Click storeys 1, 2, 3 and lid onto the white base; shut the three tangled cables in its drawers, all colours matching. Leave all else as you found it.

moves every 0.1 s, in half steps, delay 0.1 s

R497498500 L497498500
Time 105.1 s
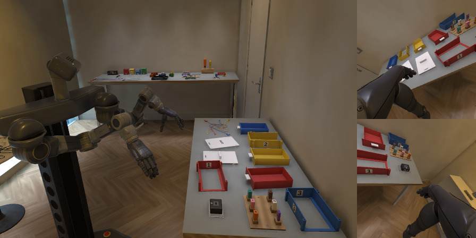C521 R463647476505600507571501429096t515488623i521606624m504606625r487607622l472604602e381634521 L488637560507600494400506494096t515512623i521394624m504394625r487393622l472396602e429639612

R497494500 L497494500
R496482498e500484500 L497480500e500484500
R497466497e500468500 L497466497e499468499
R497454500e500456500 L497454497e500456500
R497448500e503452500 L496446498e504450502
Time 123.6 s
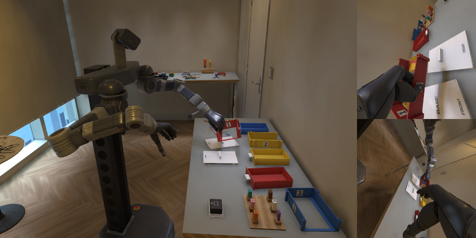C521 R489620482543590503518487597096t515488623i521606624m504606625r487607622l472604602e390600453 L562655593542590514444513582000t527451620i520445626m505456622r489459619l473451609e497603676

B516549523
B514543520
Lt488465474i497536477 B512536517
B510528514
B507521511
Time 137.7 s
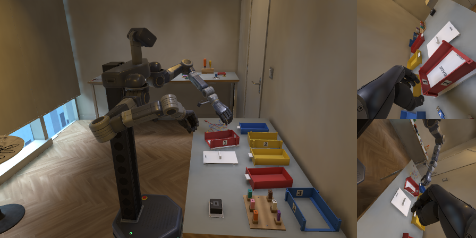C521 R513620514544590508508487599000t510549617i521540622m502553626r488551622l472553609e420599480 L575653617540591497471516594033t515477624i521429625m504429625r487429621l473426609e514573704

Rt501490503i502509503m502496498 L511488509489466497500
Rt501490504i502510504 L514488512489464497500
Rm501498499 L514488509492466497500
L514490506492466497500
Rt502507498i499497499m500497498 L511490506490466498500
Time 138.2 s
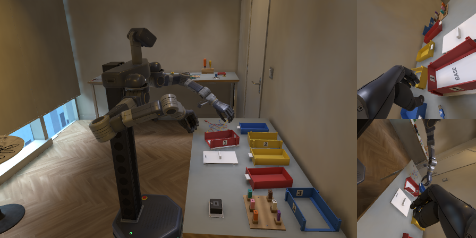C521 R513620515544590508508487599000t511538620i524548625m504550625r488551622l472553609e420599480 L578651619542591500447525581033t515477624i521429625m504429625r487429621l473426609e508599710

Rt505527488i497485493m501492496 L510490507490466498500
Rt508542473i496476486m501487492 L510490507492468497500
Rt507537475i499478486 L511490506492470497500
Rt507529482i503483491m500489494 L507492504493474498500
Rt506518489i502494497m500488494 L504494504496482498500
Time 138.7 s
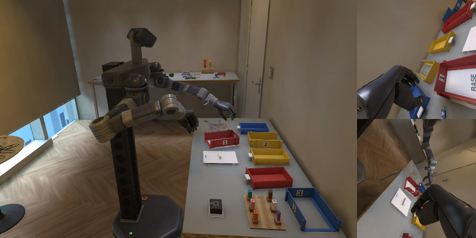C521 R513620514544590508508487599000t509550617i520536619m504554626r488551622l472553609e420599480 L582648621543590506423533555033t515477624i521429625m504429625r487429621l473426609e506615705

Rt505508496i503503502m501489495 L501496501497490497500
Rt504499502i503506504m504491496
Rt503491505i504509505m503493497
Rt502484506i503512505m501495497
Rt501486505m500495497
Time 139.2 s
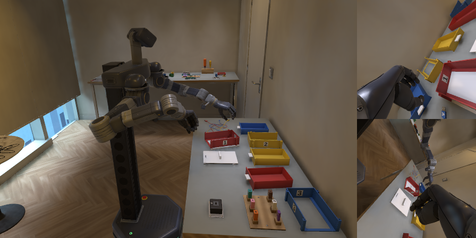C521 R513620514544590508508487599000t510548617i523543623m504554627r488551622l472553609e420599480 L582648621543590507420535549033t515477624i521429625m504429625r487429621l473426609e506619703

hold
Rt500496502
Rt503518494i499494497m501495498 L500500503
R498500504t507537480i498484490m501490494
Rt509544470i497479486m502486492
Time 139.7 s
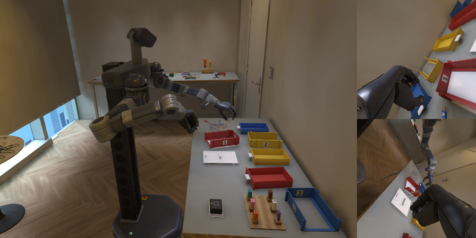C521 R513620514544590508508487599000t511539621i522544624m504549625r488551622l472553609e420599480 L582648621544590507420535550033t515477624i521429625m504429625r487429621l473426609e506618703

R499498501t507533478i499485490m502488493
Rt506523486i502490494m504489494
Rt504514492i501494498m503490495
Rt503507496i504499501m502491496 B504494500
Rt503499500i505503502m499493497 B511485501
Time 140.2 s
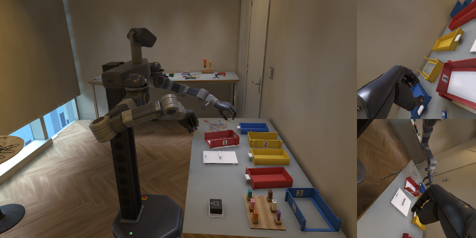C521 R513620515544590508508487599000t509549618i518541622m504553627r488551622l472553609e420599480 L582648621544590507420535549033t515477624i521429625m504429625r487429621l473426609e506618703

Rt502492502i506506502m500496498 B519475502
Rt501489503i503509503m500497499 B526466502
Ri502508503m500498499 B531458502
B535454502
Rt502506499i500499500m500497498 B536452503
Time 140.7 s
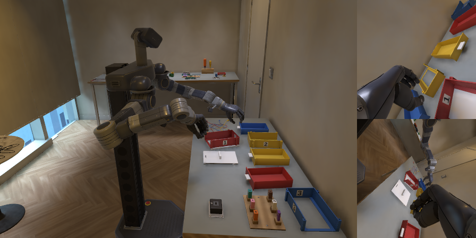C521 R525620496543590508508487599000t511538621i524547625m504550626r488551622l472553609e430599464 L593648603543590508420535549033t515477624i521429625m504429625r487429621l473426609e515618686

Rt505527488i497486493m501492495 B536452503
Rt508542474i496476486m501487492 B534454503
B531459502
Rt508528482i503484491m501488493 B526465502
Rt506518489i503493497m499489494 B519474501
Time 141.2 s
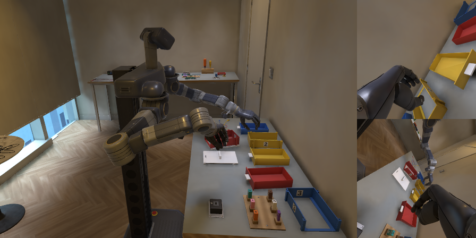C521 R541620471543590509507487599000t509548618i519540621m505553626r488551622l472553609e448599435 L608648579543590508419534548033t515477624i521429625m504429625r487429621l473426609e530618659

Rt505510495i503500501m501490495 B512484501
Rt504500500i504505503m504492496 B505494500
Rt503492504i505507503m503494497
Rt502485506i503511504m501496498
Rm500496498
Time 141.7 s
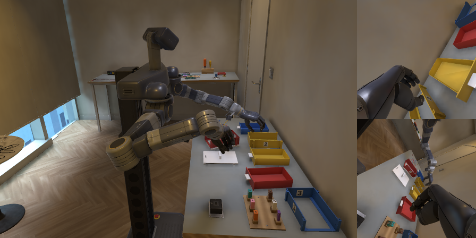C521 R545620464544590509507487599000t510548617i523543623m504554627r488551622l472553609e453599427 L612648572543590508419535548033t515477624i521429625m504429625r487429621l473426609e534618651

hold
Rt501506499i499497499m500496499
Rt504528487i497484492m501491495
Rt508542473i496476486m501487492
Ri499478486
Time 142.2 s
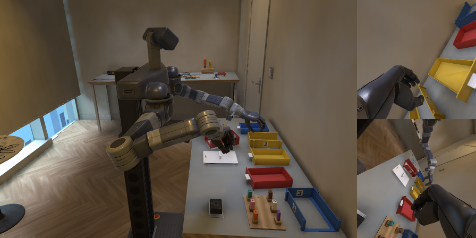C521 R546620463543590509507487599000t510544620i518547624m504550625r488551622l472553609e453599427 L613648571543590508419534548033t515477624i521429625m504429625r487429621l473426609e535618651

Rt508529482i503483490m501489493
Rt506519489i503491496m498490495
Rt504511494i503497499m497491496 L501500501497492500500
Rt504504498i505500502m497494498 L504500504496484498500
Rt503496501i505504503m500496499 L507500504493478498500
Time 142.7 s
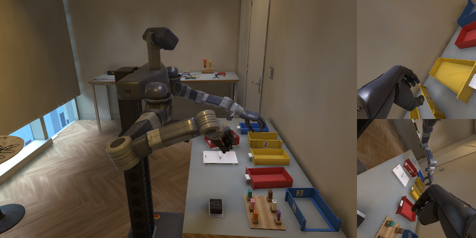C521 R546620463543590509507487599000t509548618i521542622m503553626r488551622l472553609e453599427 L613648572543590509417535544033t515477624i521429625m504429625r487429621l473426609e535619650

Rt501488504i502509504m501498500 L508502506490472498500
L510504507490466498500
L510502507492466497500e515520464
Rt503516493i498491496m501494496 L511502506492466497500e517516465
Rt507536480i496480489m501489493 L512502508490466498500e517516462
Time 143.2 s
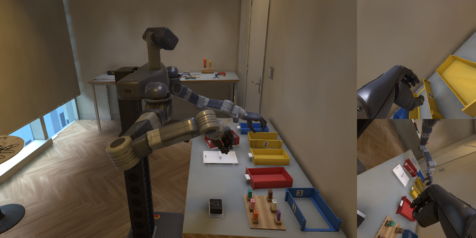C521 R546620463543590509507487599000t511537622i524550626m504551626r488551622l472553609e453599427 L616649573542590514409540516033t515477624i521429625m504429625r487429621l473426609e537626642

Rt508543471i495476485m501486491 L510502507490466498500e517514462
Rt506531480i498484490m501488493 L510502507490466498500e518510461
Rt505522487i501490495m501488494 L512502508492466497500e520506463
Rt504510495i501497499m501487494 L512502508492466497500
Rt504502500i503502501m502490495 L511502509489466497500
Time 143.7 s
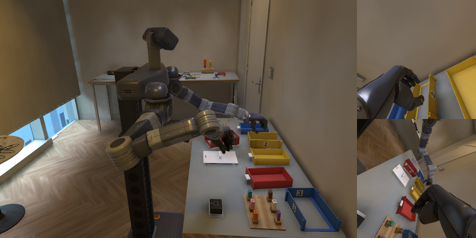C521 R546620463543590509507487599000t509552616i519539620m502555627r488551622l472553609e453599427 L620650575538591519411541481033t515477624i521429625m504429625r487429621l473426609e542630632

Rt503495503i504505501m502492496 L511502509489466497500
Rt502488506i505509503m502494497 L511502509490466498500
Rt501485506i503511504m501495498 L511502509490466498500
L512502508490466498500
Ri501503502 L511504506490466498500e521488461
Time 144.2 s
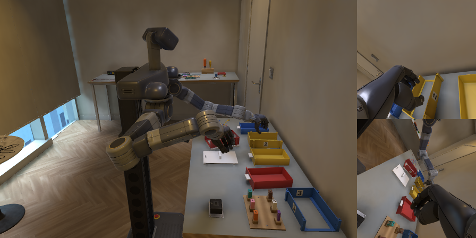C521 R546620463543590509507487599000t511541621i524549624m504551626r488551622l472553609e453599427 L623651577533592521423539449033t515477624i521429625m504429625r487429621l473426609e546631621

Rt501506498i499496499m500497498 L510504507492466497500
Rt505528487i497484493m501492495 L508504509492466497500
Rt509543472i496476486m501487492 L508506509490466498500
Rt508538474i499478487 L510504507490466498500
Rt508529481i503483490m500489493 L508504506490466498500
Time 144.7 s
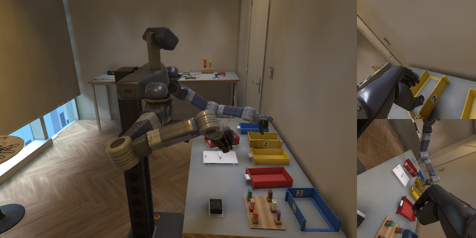C521 R546620463543590509507487599000t509545620i518546623m505551626r488551622l472553609e453599427 L626652579528593523446535424033t515477624i521429625m504429625r487429621l473426609e551628610

Rt506519489i502490495m499490495 L505508506490468498500
Rt505509495i503501501m501490495 L508516509492474497500
Rt504500501i503506503m504492496 L510524510493480498500
Rt503492504i504509504m503494497 L508530509496488498500
Rt502485507i503512505m501496498 L505530506
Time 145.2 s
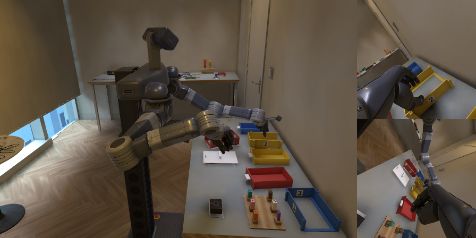C521 R546620463543590509507487599000t510550617i522540620m503555627r488551622l472553609e453599427 L629657581523595522467529410033t515477624i521429625m504429625r487429621l473426609e553626601

L501518504
L499506501
Rt501505498i499497499m500496498
Rt505528486i497485493m501491495
Rt508543471i496476486m501487492
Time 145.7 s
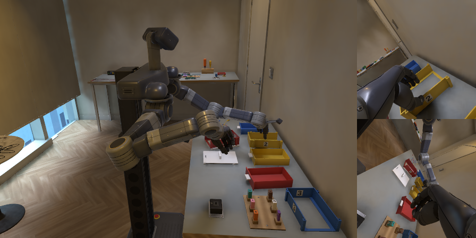C521 R545620463543590509507487599000t512540622i523549624m504550625r488551622l472553609e453599427 L629661581524595522468529410033t515477624i521429625m504429625r487429621l473426609e553627600

Rt508538474i499477487
Rt508529482i503481490m500489494 L497502503t500496500i500503500m500504500r500503500l500505500
Rt506520488i502487493m500491495 L499518501i500504500m500505500r500504500
Rt505511494i503497499m501492497 L500536500501500501500t500496500i500504500m500505500r500504500l500505500
Rt504503498i504502502m503494498 L500548500t500496500i500504500m500505500r500504500l500505500e496504490
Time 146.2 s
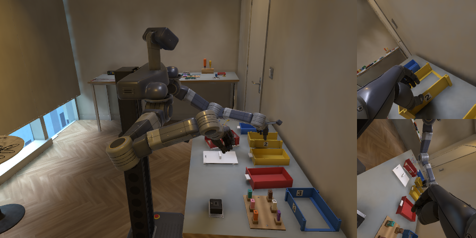C521 R545620463543590509507487599000t509548618i519541620m502553626r488551622l472553609e453599427 L629664581523595522468529410027t515474624i521432625m504433625r487432621l472431609e552627600

Rt503495502i504506504m501496499 L499552501i500504500m500505500r500504500l500505500
Rt501488504i501510504m500498499 L499546501t500497500i500504500m500505500r500504500l500505500
L497534503t500496500i500504500m500505500r500504500l500505500
Rt500492503 L497518503i500504500m500505500r500504500l500505500
Rt501506499i499497499m500497499 Lt500496500i500504500m500505500r500504500l500505500
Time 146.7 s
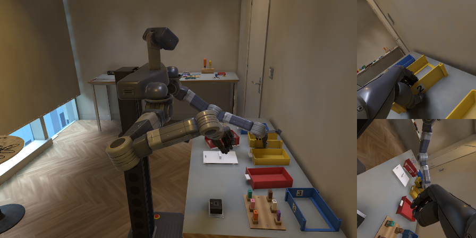C521 R546620463543590509507487599000t512537622i524550625m504551625r488551622l472553609e453599427 L629676581523595523468529410015t515469624i521438625m504440625r487438621l472438609e551629597

Rt504528487i497484492m501492495 Lt500496500i500505500m500505500r500504500l500505500
Rt508542472i496475485m501487492 Lt500496500i500505500m500505500r500504500l500505500
Rt508537474i499477486 Lt500496500i500505500m500505500r500504500l500505500
Rt508528482i503482490m500489494 Lt500496500i500505500m500504500r500504500
Rt506519488i502488494m497491495 Lt500496500i500505500r500504500
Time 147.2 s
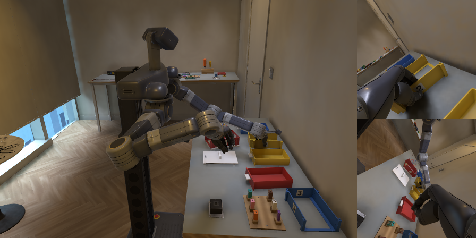C521 R546620463543590509507487599000t511547618i519545623m507552625r488551622l472553609e453599427 L629676580523595523468529410002t515464624i521444626m504448625r487444621l472446609e551630597

Rt504512493i503493497m499493497 Lt499500500i500501500r500506500l501503500
Rt504503498i504501502m503495498 Lt502480492i499511495m501506497r500507500l501504500
Rt503495501i504505503m502497499 Lt505462478i498521488m501511493
Rt501488504i501510504m501499500 Lt508452465i498528483m501515491l500502500
Lt507454467r502507496
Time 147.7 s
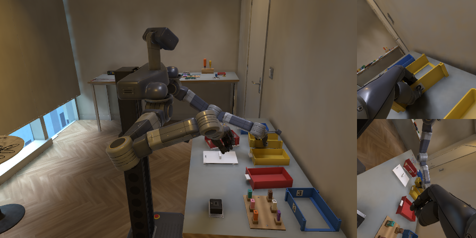C521 R546620463543590509507487599000t511545618i523544623m503552626r488551622l472553609e453599427 L630676580523595523468529410000t516459623i521446625m504450625r487451622l473450609e551630597

Rm501500500 L497494503t507456468i497530483m501516490r502508496
Rt503516494i499491496m501494497 L497476503t506457469
Rt506536481i497479489m501488493 L496460504499502499500t506457469r501506497
Rt509543472i496475485m501486492 L491458508499508499500
Rt506530480i497483490m501488493 L484464512500516500500
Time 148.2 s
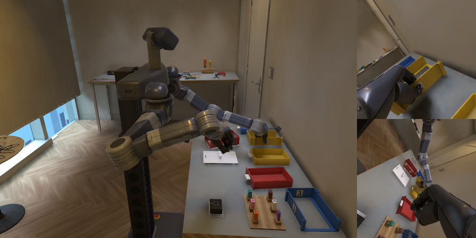C521 R546620463543590509507487599000t513545619i523545623m504550625r488551622l472553609e453599427 L629671580524595522467529410000t517458622i521445626m505450625r488454621l472451609e551629599

Rt506522486i501487493m502489494 L477472513500524500500
Rt505514491i501491496m501490495 L474480516500532500500e475522564
Rt504507495i503497499m499492496 L471484516500536500500
Rt504500499i505501501m501495498 L470486517500536500500i497531482
Rt503492502i506506503m500498499 L470486517501536499500
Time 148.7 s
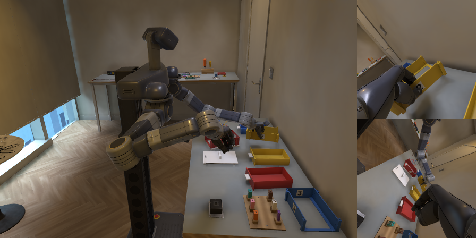C521 R546620463543590509507487599000t510546618i520544623m503552626r488551622l472553609e453599427 L623664584529595514443529423000t517458622i521445626m505450625r488454621l472451609e545635615

Rt501489503i503508503m501499500 L468486519501536499500
L468484519500536500500e453516558
Rt501503500i499498500m500497499 L470484517500536500500e451512556
Rt504526489i496484493m501492495 L468486516500536500500t505457470i497532481e447512552
Rt508542475i496475486m501487492 L468486519500536500500e444510549
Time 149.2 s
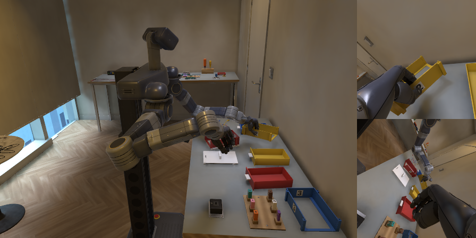C521 R546620463543590509507487599000t512540620i523549625m504549625r488551622l472553609e453600427 L615660588532595504420529448000t517458622i521445626m505450625r488454621l472451609e531641631

Rt507536476 L468486519500536500500e443506547
Rt507528483i504482490m500489494 L470486517500536500500e443500545
Rt506519488i503488494m499491495 L470486517500536500500e446494545
Rt504512493i503493497m497493496 L470486517500536500500e449486548
Rt504504497i505498500m497495498 L471486519500536500500
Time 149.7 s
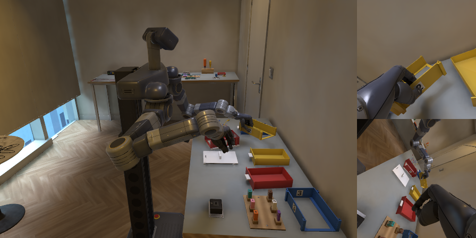C521 R546620463543590509507487599000t509546618i518545623m507551626r488551622l472553609e453599427 L607657592532595494408529475000t517458623i521445626m505450625r488454621l472451609e515642644

R498500504t503496500i506502501m499498499 L471484519500538500500
R501502521500498500500t501488503i502509503m500499500 L470484517500538500500t504457470r501504498
R507502543500494500500i501508503 L470486517500536500500
R513504567500490500500t501500500i499500500m500498499e533498488 L470486517500536500500
R515508587500488500500t504525489i496484493m501492496e547494486 L471486519500536500500
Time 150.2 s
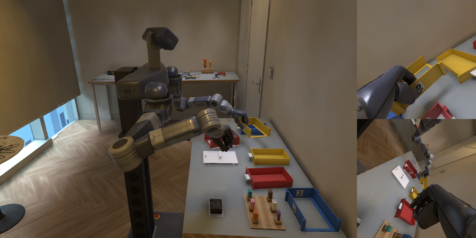C521 R547621470543590510504487599000t511536620i524552626m503551626r488551622l472553609e455600426 L598653596527595482405529513000t517458623i521445626m505450625r488454621l472451609e502633658

R515508595500486500500t508541475i496475486m502487492e560492485 L468486519500536500500
R518508598500486500500t508537475i499476485m501487492e570488484 L464486520500536500500
R518508598500486500500t508530481i503481489m502489493e577486486 L464484520499538501500
R518508598501486499500t507520488i502489495m502489494e587492493 L464484520499536501500t503458471
R518508598500486497500t505508496i502500501m500488494e593490498 L465486519500536500500e474482508
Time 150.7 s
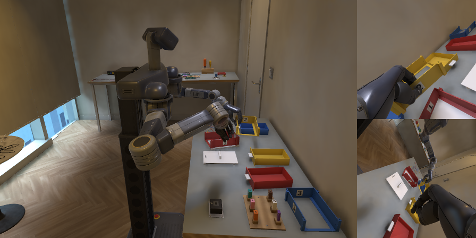C521 R552623497541590515491487599000t510552614i519537619m505554627r488551622l472553609e473597422 L589649601519595474415529545000t517458623i521445626m505450625r488454621l472451609e494612671

R518508598500486497500t503501500i503503501m500491495e602484507 L468488516500538500500
R516510597500486500500t503494504i504505502m501493497e607484515 L470488514500538500500
R518508598501486499500t500486506i502511504m501495498e608486525 L470488514500538500500
R518508598501486499500t500484506i502511504m501496498e608488536 L470490512500538500500
R518508595501486499500i501508503e603484543 L470492512500538500500
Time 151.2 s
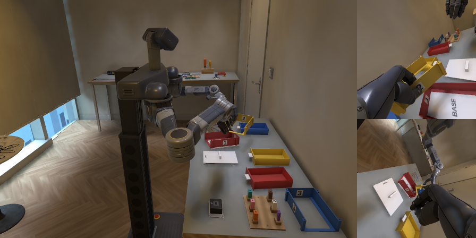C521 R558626525539590521477488596000t511545619i523546624m504552626r488551622l472553609e501592425 L580646606509595469436529571000t517458623i521445626m505450625r488454621l472451609e490612671

R518510595501486499500i500502501 L473494512500536500500
R519508597500486500500t502517494i498490496m501495497 L476494512500536500500
R518508598500486500500t506536481i496479489m501489494e592498573 L476496512500538500500
R518508598501486499500t508543471i495475485m501487492e581498575 L476498512500538500500
R518508595501486499500t506531480i498483490m501488493e572500580 L474498510500536500500
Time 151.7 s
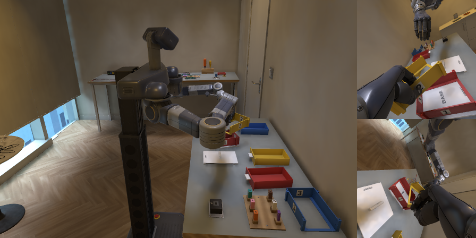C521 R563629553535590526464488592000t512545619i521544622m503550625r488551622l472553609e529590442 L573645609498595468465529589000t517458623i521445626m505450625r488454621l472451609e494613671

R518508595501486499500t505522486i500488493m502489494e565508587 L471500510501536501500
R516508594501486499500t504514492i501494497m501490495e556510590 L474504510501536501500
R515510590501486499500t503507496i503499500m500492496e545514587 L478510509500532500500
R513520573501490499500t503499500i505503503m500495498e533518576 L480520508500522500500
R508530550500492500500t502492503i505507504m500497499e518524552 L480528505500514500500
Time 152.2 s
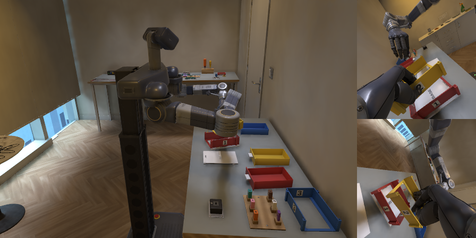C521 R568632579531590531452487587000t510547618i520543622m504552626r488551622l472553609e547591466 L566647613487595471496529596000t517458623i521445626m505450625r488454621l472451609e501611671

R503534524t500488504i502508504m500498500e507524529 L486532502t502458472i497532480
R500528508t500490503m500499500e501518510 L493530498
R497516500i500502501 L497520497
R497506497501500499500t503517493i499491496m500495497
Rt506536480i497480489m501489493
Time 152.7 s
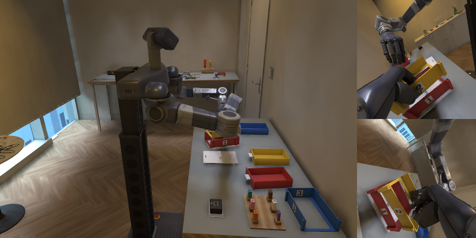C521 R570639585530590531450487585000t511535621i523549625m504550626r488551622l472553609e549596474 L564654614486595471499529596000t517458623i521446625m505450625r488454621l472451609e500614669

Rt509543471i496476485m501486491
Rt506531481i498485491m501488493
Rt506522487i501490494m501488493
Rt504511495i501497498m499488494
Rt503504498i503501501m498490495
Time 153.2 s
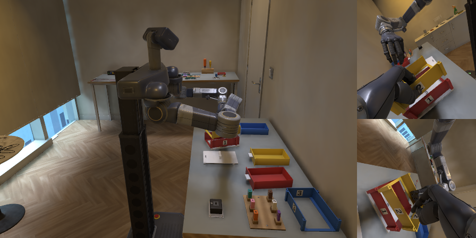C521 R570640585531590532449487585000t510550616i519539620m505554627r488551622l472553609e549596473 L564655614486595471499529596000t517458623i521446625m505450625r488454621l472451609e500614669

R497498497t503497501i504505503m501493496 L497498497
R497498494t502490504i505508505m500495498 L496498496
Rt501487505i503509504m500496498
hold
Ri500503501
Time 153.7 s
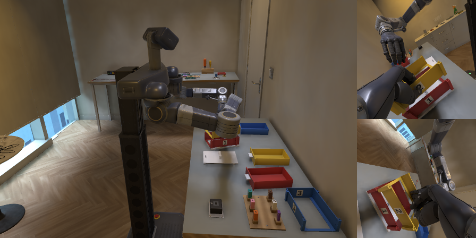C521 R570639584531590532449487585000t511543619i524547624m504551626r488551622l472553609e549596473 L564655613486595471499529596000t517458623i521446625m505450625r488454621l472451609e500614669

Rt503517493i498491496m501494497
R497504500t506536481i496480490m501489494 L499500499497502500500
R499514499t508543471i495476486m501486492 L500506497494508500500
R500522497t506531479i497484490m501487492 L502508496494510500500
R500524497t505523486i501489494m501488494 L503508497494508500500t501459473i497532480r501505497
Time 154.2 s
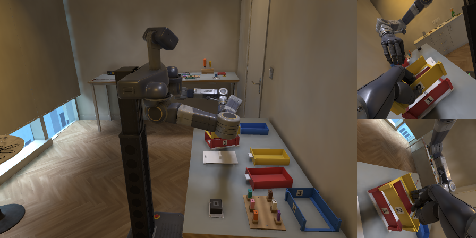C521 R570641584531590532449487585000t511547619i520542622m504552626r488551622l472553609e549597473 L564655613485594470502531595000t517458623i521446625m505450625r488454621l472451609e502615669

R499516499t505512493i501498498m501487493 L500508497497506500500
Rt504504499i503503501m501489495 L497508500
R496500498t503497502i504506502m500492496 L496504498
Rt502490505i504510505m501495498
Rt501487505i503511505m500496498 L499500499
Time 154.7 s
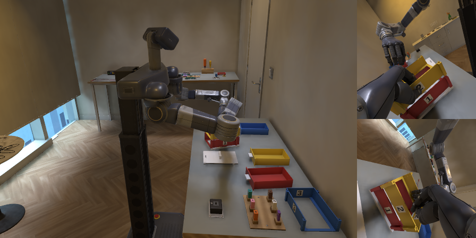C521 R570645584531590532449487585000t510548618i521540620m504554627r488551622l472553609e548600473 L565658613484593468506533594000t516458623i521446625m505450625r488454620l472451609e504616668

hold
hold
Rt501506498i499496499m500496498
Rt505528487i497485493m501491495
R497502497t509543472i496476486m502487492 L497498500500502500500
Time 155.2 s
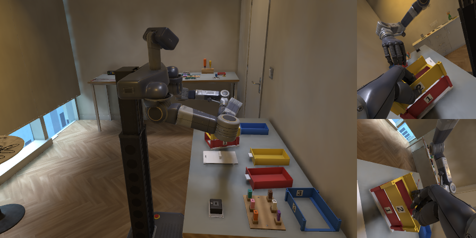C521 R570645584531590532449487585000t511540622i523547624m504549625r488551622l472553609e548600473 L565658613484593468506533594000t516458623i521446625m505450625r488454620l472451609e504617668

R497512497t508538474 L499500499497502500500
R499518499500502500500t508529482i503483491m502489494 L499502499497502500500
R499518499t506519489i502493497m503490495e501502504 L499504499
R497512497t504510494i503500500m502490495 L497504497
R499504499t504503498i504503502m501492496 L497504497
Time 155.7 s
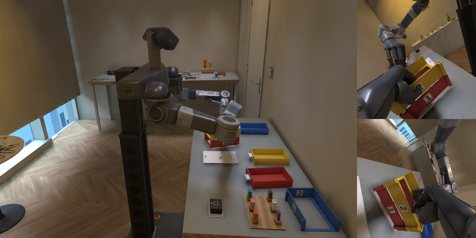C521 R570649584531590531450487586000t509549618i519539620m504553626r488551622l472553609e548601473 L565659613483593468507534594000t516458623i521446625m505450625r488454620l472451609e505617667

Rt502495502i505506504m500495498
Rt500488504i503510505m501497499 L499502499
R496498498
Ri500505502
Rt502506498i498497498m501497498
